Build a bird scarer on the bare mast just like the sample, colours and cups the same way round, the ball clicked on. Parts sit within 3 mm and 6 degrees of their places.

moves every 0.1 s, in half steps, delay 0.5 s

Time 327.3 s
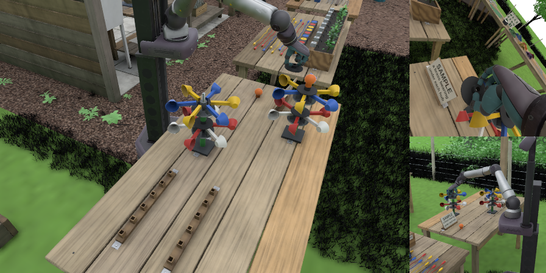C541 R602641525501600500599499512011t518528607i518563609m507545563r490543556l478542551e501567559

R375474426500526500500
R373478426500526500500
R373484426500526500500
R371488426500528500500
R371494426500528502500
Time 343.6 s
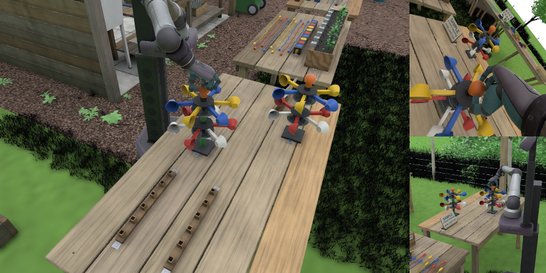C541 R505637465502600500599498514023t516521606i517573606m506545563r490543556l478542551e454580543

R502516504
R502508504
R502500504
R502494504
R502492502
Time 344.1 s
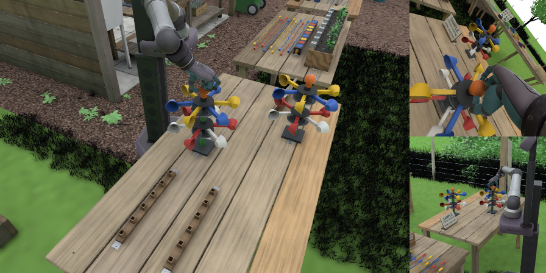C541 R505638465502600499599498514022t516522605i517573605m506545562r490543556l478542551e454580542

hold
hold
hold
R500496504
R500494504
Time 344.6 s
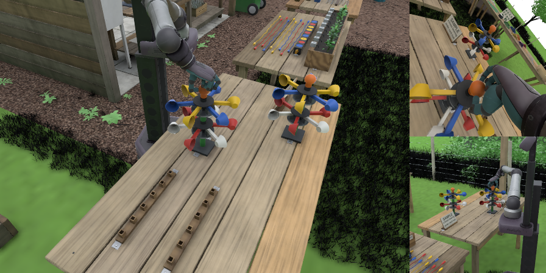C541 R505637465502600500599498514022t516521606i517573606m506545563r490543556l478542551e454580543

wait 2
R500498504t501508498i501493498
R500500504t500500499i500499500
Rt500498500i500502500
R500500502t498496500i499504500
R500492502t499491505i499510507m500499503r500499502l500499501
R500480502t499484515i499519518m500499507r500500504l501498505
R498462506t500480516i499520516m500498507r500499504l500499504
R497448512t502486511i500512508m500499507l501498504
R493432526t501493503m500500505r500497504l500499504
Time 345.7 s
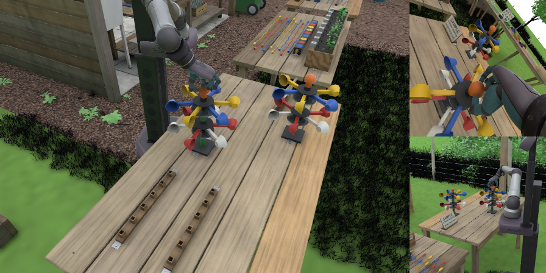C541 R505637465502600500599498514024t516520607i516573607m506545563r490543556l478542551e454579543

R488420541t500499500r500498504l501499504
R483414563t499500500r500499505
R480416583m500500501r500500502
R475428597r500500502l500500501e454418584
R475442601e458424588
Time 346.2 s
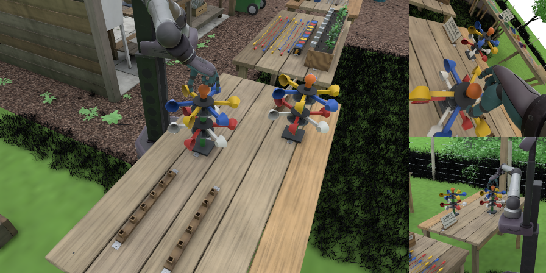C541 R505632466501600500599499514057t515498624i515597625m506543570r490542560l478540555e455578544

R478460591
R482472575
R488484551
R492492534
R495496518
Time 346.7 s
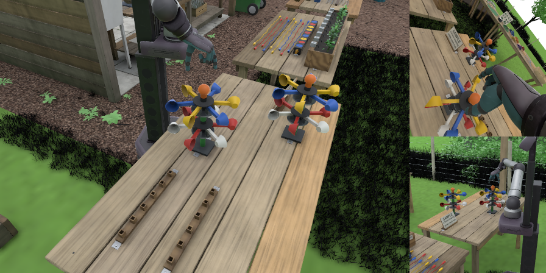C541 R502616478501600499599499514058t515497624i515597625m506543574r490540565l479539559e449563556

hold
hold
hold
hold
hold
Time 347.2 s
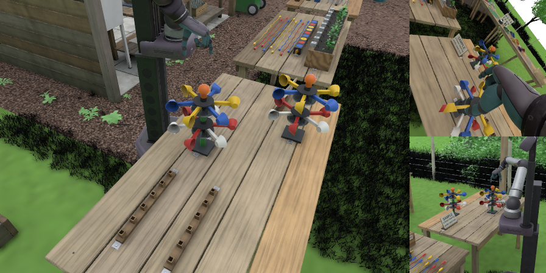C541 R498610492501600499599499514058t515497624i515597625m506543574r490540566l479539560e445553569

hold
hold
hold
hold
hold
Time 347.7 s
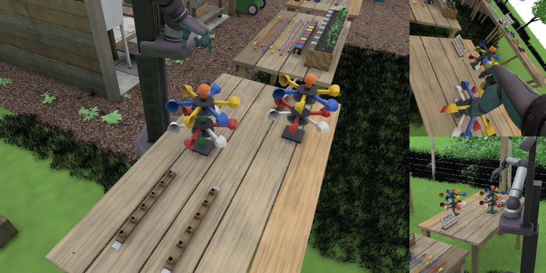C541 R498610493501600500599499514058t515497624i515597625m506543574r490540566l479539560e444553570

hold
hold
hold
hold
hold
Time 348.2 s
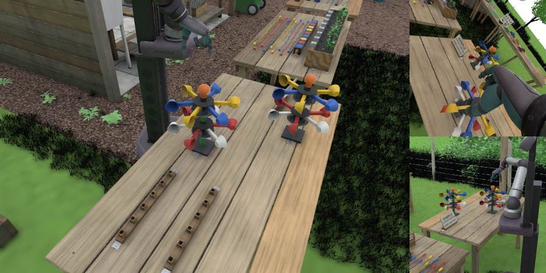C541 R498610493501600500599499514058t515497624i515597625m506543574r490540566l479539560e444553570

done
